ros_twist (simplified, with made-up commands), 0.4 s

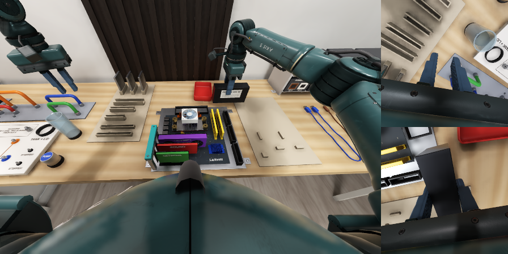R 601 -165 105, 0 0 -100, 100 4 0, 40. L 488 418 182, 0 0 -100, -42 91 0, 24. Base. Head 0 50. Camera 107 0 429, 64 0 -77, 0 -100 0

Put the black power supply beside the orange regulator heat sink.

right_twist: {linear: {x: -0.050, y: 0.229, z: 0.001}, angular: {x: 0.00, y: 0.00, z: 0.00}}
right_gripper: {position: 0.030}
left_twist: {linear: {x: 0.000, y: 0.000, z: 0.000}, angular: {x: 0.00, y: 0.00, z: 0.00}}
left_gripper: {position: 0.024}
cmd_vel: {linear: {x: 0.000, y: 0.000}, angular: {z: 0.000}}
head: {pan: 0.00, tilt: 0.00}
